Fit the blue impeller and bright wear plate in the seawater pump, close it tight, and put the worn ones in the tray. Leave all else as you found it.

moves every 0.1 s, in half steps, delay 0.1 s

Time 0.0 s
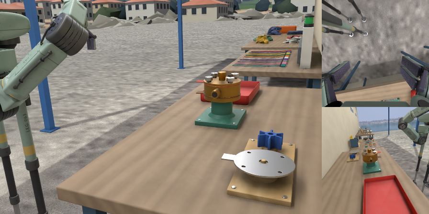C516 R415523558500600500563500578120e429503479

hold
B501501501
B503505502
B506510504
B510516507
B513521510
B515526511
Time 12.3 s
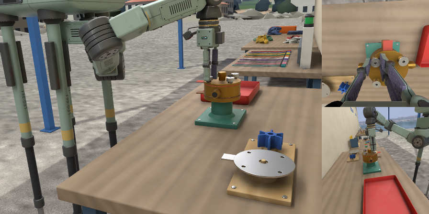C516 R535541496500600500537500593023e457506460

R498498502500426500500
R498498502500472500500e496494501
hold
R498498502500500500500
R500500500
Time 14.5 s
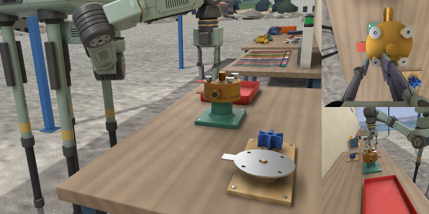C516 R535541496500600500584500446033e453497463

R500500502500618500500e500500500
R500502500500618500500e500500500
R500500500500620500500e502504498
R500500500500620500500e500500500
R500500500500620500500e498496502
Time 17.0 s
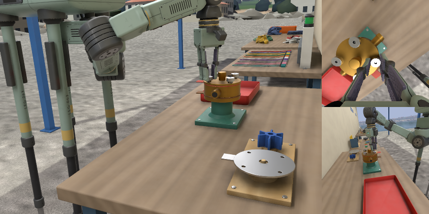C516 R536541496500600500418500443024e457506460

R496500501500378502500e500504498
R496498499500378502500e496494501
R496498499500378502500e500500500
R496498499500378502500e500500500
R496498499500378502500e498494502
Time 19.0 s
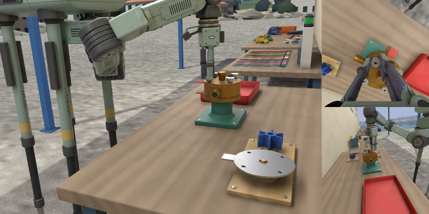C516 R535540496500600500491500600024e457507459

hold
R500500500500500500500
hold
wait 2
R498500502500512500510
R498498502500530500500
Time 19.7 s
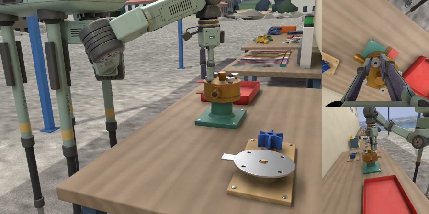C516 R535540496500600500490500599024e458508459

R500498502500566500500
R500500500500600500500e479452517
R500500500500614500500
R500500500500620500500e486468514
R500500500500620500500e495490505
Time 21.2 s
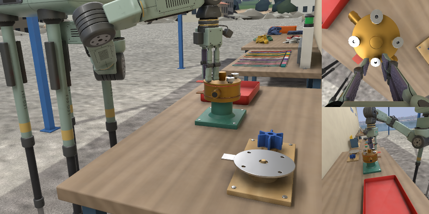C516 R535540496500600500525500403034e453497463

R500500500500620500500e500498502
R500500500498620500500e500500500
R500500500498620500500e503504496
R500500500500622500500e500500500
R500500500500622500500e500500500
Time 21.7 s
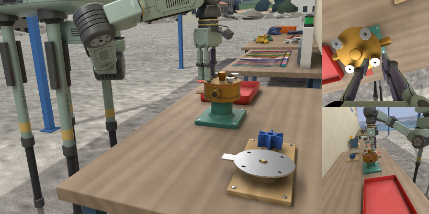C516 R535540496500600500424500435034e453498463

R500500500500622500500e502504498
R500500500500620500500e497492504
R500500500500620500500e497494504
R500500500500612500500e493486507
R500500500500572500500
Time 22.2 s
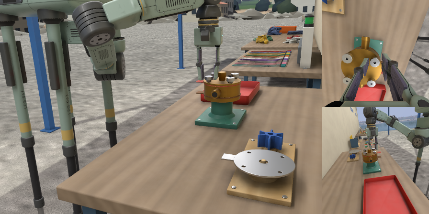C516 R535540496500600500411500546034e453496464

R500500500
hold
hold
R500500500500488500486
R500500500500472500500
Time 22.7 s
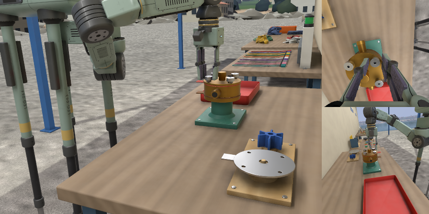C516 R535540496500600500418500557034e452494464

R500500500500434500500
R500500502500400500500
R497500504502384500500e525556477
R498500502500378500500e518542484
R496500501500378502495e509520493
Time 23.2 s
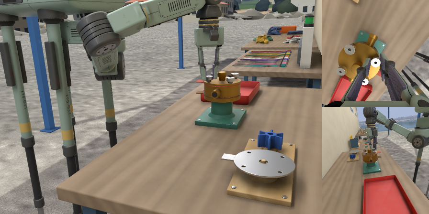C516 R536540496500600500401500484024e456503461

R496500501500378502500e502500500
R496500499500378502500e500500500
R496500499500376502500e502504498
R496500499500378502500e498498500
R496498499500380502500e500500500
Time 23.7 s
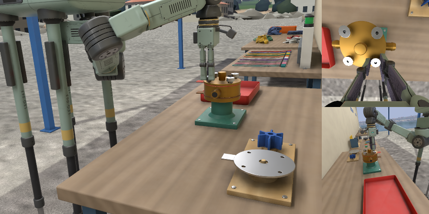C516 R535540497500600500481500402024e457506460

R496498499500376502500e500502500
R498498500500376502500e498494502
R498498500500378500500e500500500
R498498500500376500500e500504498
R498498500500376500500e498494502
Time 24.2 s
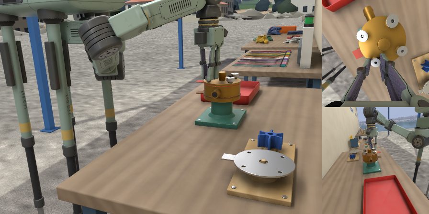C516 R535540497500600500573500431024e457506460

R498498500500380500500e500500500
R498498500500380500500e500500500
R498498500500378500500e498494502
R498498500500378500500e502502500
R498498500500378500500e502502500
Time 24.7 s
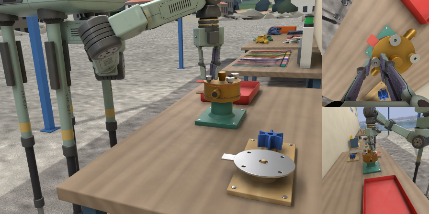C516 R535540496500600500594500535024e457506460

R500498502500380500500e500496502
R498498502500378500500e502500500
R498498502500376500500e502500500
R498498502500384502500e504504499
R498498502500426502500
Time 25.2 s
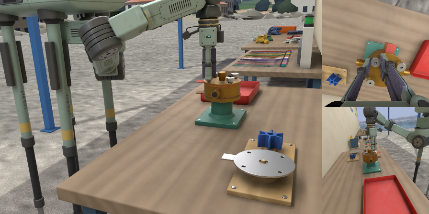C516 R535540496500600500501500600024e457506460

hold
R498498502500496500500
hold
R500500500
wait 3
R498500502500512500510
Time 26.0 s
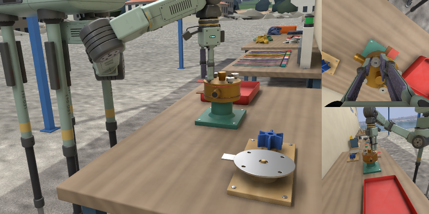C516 R535540496500600500489500599024e458507459

R498498502500530500500
R498498502500566502500
R498498502500600500500e479452517
R498498502500616500500
R498500502500620500500e486466514
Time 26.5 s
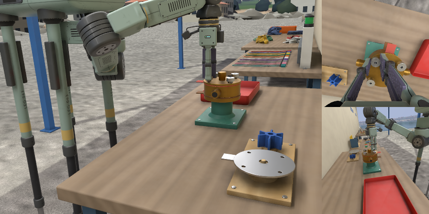C516 R535540496500600500533500594025e455502461

R500500500500624500500e495486507
R500500498500624500500e497494504
R500500500500620500500e500500500
R500500500500622500500e500504498
R500500500500622500500e500500500
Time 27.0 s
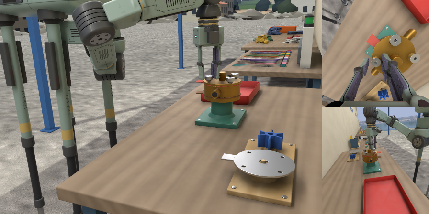C516 R535540496500600500599500513034e453497463

R500500500500622500500e498500500
R500500500500622498500e500504498
R500500500500622500500e500502498
R500500500500618500500e500496502
R500500500500620500500e502502500
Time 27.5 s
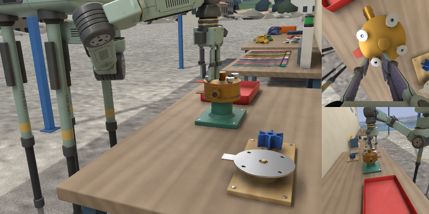C516 R535540496500600500554500416034e453497463

R500500500500622500500e500504498
R500500500500620500500e500498500
R500500500500622500500e500500500
R500500500500622500500e502504498
R500500500500622500500e500498502
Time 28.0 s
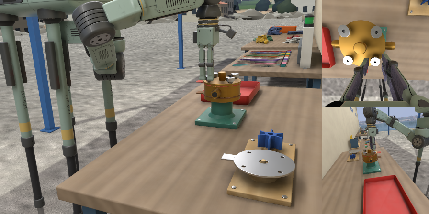C516 R535540496500600500450500413034e453497463

R500500500500620500500e500498502
R500500500498622500500e502504498
R500500500500620500500e502500500
R500500500500622500500e500496502
R500500500500612500500
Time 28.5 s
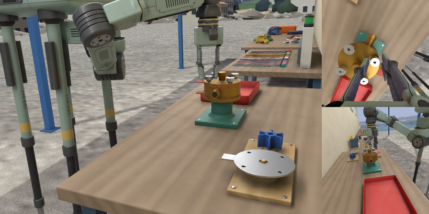C516 R535540496500600500400500507034e453497463

R500500500500570500500
R500500500500528500500
hold
hold
R500500500500488500486
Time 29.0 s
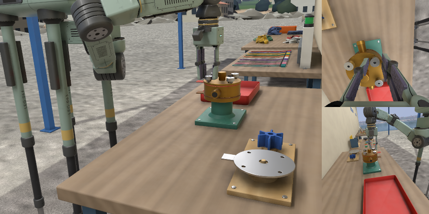C516 R535540496500600500418500558034e452493465

R500500500500472500500e508520489
R500500500500436500500
R500500500500400500500
R497500504500380502500
R497500504500376502500e518538486
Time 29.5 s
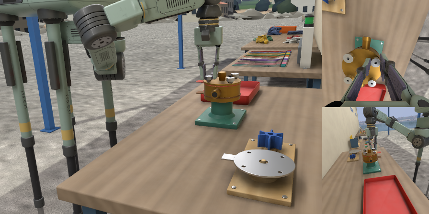C516 R535540496500600500402500518024e454500462

R496500501500378502500e511526492
R496500501502380502500e503508496
R496500501500378502500e498498500
R496500501500378502500e500500500
R496500501500376502500e500500500
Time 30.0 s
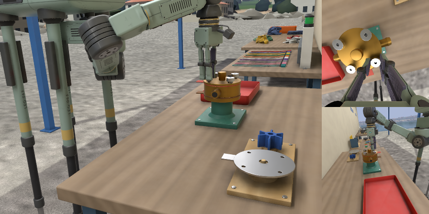C516 R536540496500600500440500420024e457505460

R496500499500378502500e500500500
R496500499500376502500e498500500
R496500499500378502500e500496502
R496500499500378502500e500500500
R496500499500378502500e500498500
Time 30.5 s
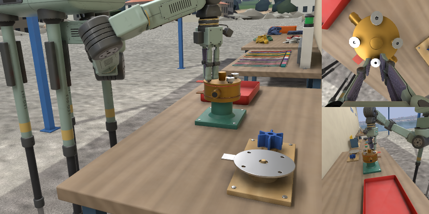C516 R535540497500600500555500417024e457506460

R496498499500376502500e500500500
R498498500500376500500e500502500
R498498500500380500500e498496502
R498498500500378500500e495490503
R498498500500378500500e502500500
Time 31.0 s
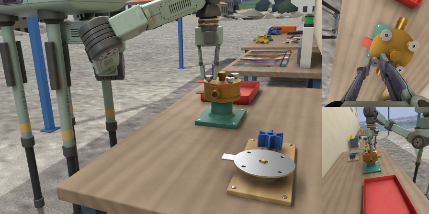C516 R535540497500600500600500502024e457506460

R498498500500378500500e502500500
R498498500500380500500e500496502
R500498500500380500500e502500500
R500498500500380500500e507510497
R500498502500388500500e503508496
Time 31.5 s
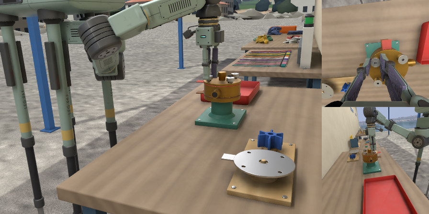C516 R535540496500600500542500591024e457506460

R500498502500430500500
R498498502500474500500
hold
hold
R500500500500500500500
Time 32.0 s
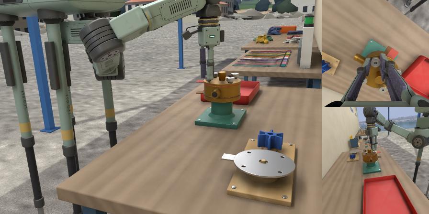C516 R535540496500600500489500599024e458507459

hold
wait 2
R500500502500512500510
R500498502500530500500
R498498502500566500500
R500500500500600500500e477452517
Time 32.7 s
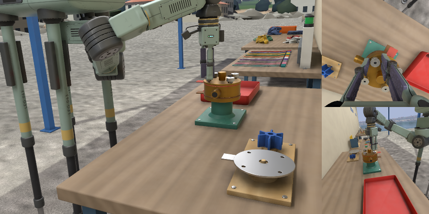C516 R535540496500600500504500600034e457506460

R500502500500618500500
R500500500500622500500e486466514
R500500500500622500500e495490505
R500500498500620500500e498496502
R500500500500622500500e500500500
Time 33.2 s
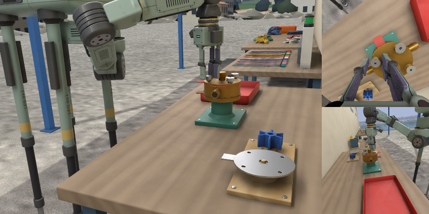C516 R535540497500600500590500544034e453497463

R500500500500620500500e500504498
R500500500500620500500e498500500
R500500500500622500500e498500500
R500500500500622500500e500504498
R500500500500622500500e500502498
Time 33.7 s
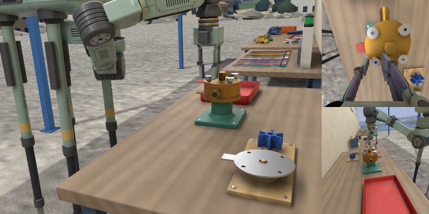C516 R535540496500600500579500439034e453497463

R500500500500622500500e498498500
R500500500500620500500e500504498
R500500500498622500500e500504498
R500500500498622500500e498498502
R500500500500620500500e498500500
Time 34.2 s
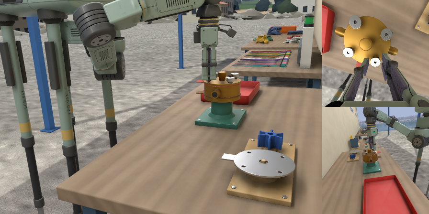C516 R535540496500600500480500402034e453497463

R500500500500620500500e500504498
R500500500500622500500e500498500
R500502500500620500500e498500500
R500500500500620500500e500504498
R500500500500618500500e500502500
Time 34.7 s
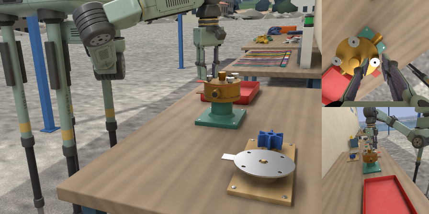C516 R535540496500600500403500475034e453497463

R500500500500618500500e498496502
R500500500500614500500e493480509
R500500500500572500500
hold
R500500500500504500500
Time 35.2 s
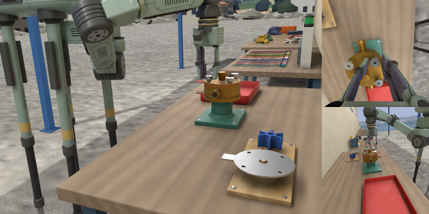C516 R535540496500600500418500557034e452494464

hold
hold
R500500500500488500486
R500500500500470500500
R500500500500434500500
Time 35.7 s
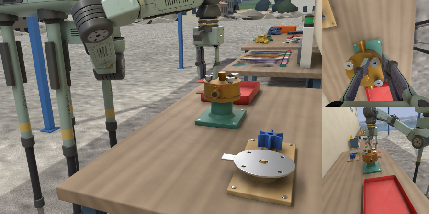C516 R535540496500600500415500553031e452494464

R500500500500400500500e521550479
R497498504500382500500
R497498504500378500500e518538486
R495498503500376502495e513522492
R496498501500378502500e504504499
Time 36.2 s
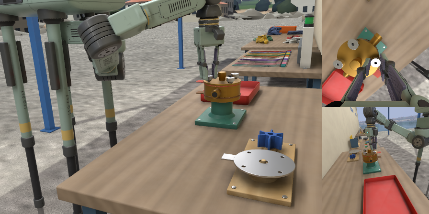C516 R536540496501600500407501463024e457505460

R496498501500376502500e498498500
R496498501500380502500e500498500
R496496501500378502500e498494502
R496496499500376502500e500500500
R496496499500376502500e500502500
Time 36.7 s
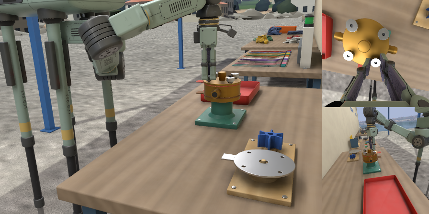C516 R535540497500600500492500400024e457505460

R496496499500376502500e498494502
R496496499500378500500e500500500
R496496499500376500500e500500500
R498494500500378502500e498494502
R498494500500378502500e502500500
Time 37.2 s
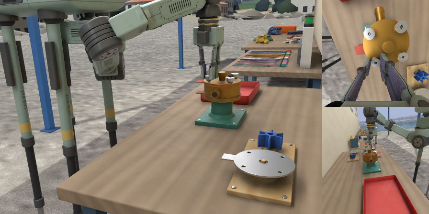C516 R535540497500600500586500449024e457506460

R498494500500376500500e500498500
R498494500500378500500e498492502
R498494500500380500500e500494502
R498494500500382500500e498496502
R500494500500378500500e502496502
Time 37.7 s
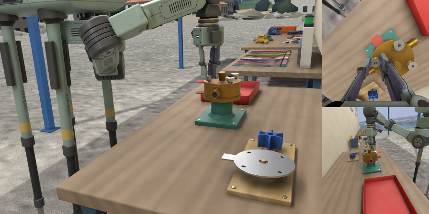C516 R535539496500600500584500554024e457506460

R500498500500376500500e504504499
R500500500500380500500e502502500
R500500500500386500500e504508499
R500498502500428500500
R500498502500472500500
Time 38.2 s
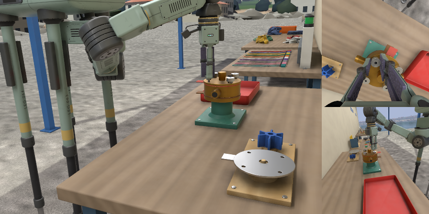C516 R535539496500600500494500600024e457506460

hold
hold
R500478502500510500500
R495458503500522500500
R475442507500546500500
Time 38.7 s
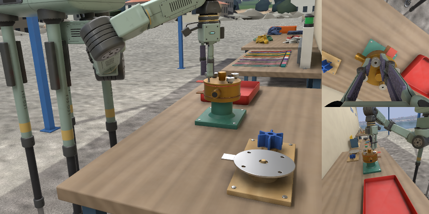C516 R535536496500600500493500600024e458506460

R452446507500568500500e447442521
R434494511500582500500e419456517
R425550514502590500500e404480511
R432588512502592500500e413506502
R444600510502592500500e436530493
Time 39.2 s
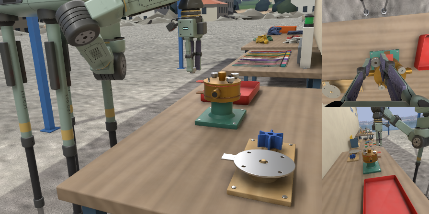C516 R520536499500600499557500582024e442496464

R456606510502592500500e458550484
R467606507502590500500e465542489
R475604505500586500500e472524496
R483590504500576500500e487534490
R492572503500560500500e498534488
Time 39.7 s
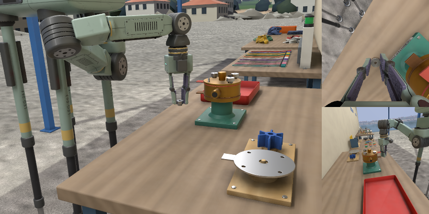C516 R510564501500600500599500514024e430504461

R498552500500540500500
R500538500500522500500
R500526500
R500514500
hold
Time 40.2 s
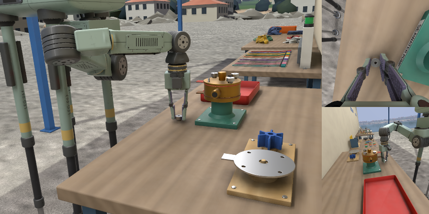C516 R510575501500600500599500488024e430510459

hold
R500500500500500500510
hold
hold
hold
hold
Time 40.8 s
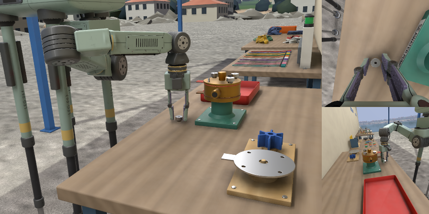C516 R510576501500600500599500488034e430510459

hold
R500496500
R500480500500506500500
R500460500500516500500
R502442500500544500500e499484506
R506432501500574500500e499478506
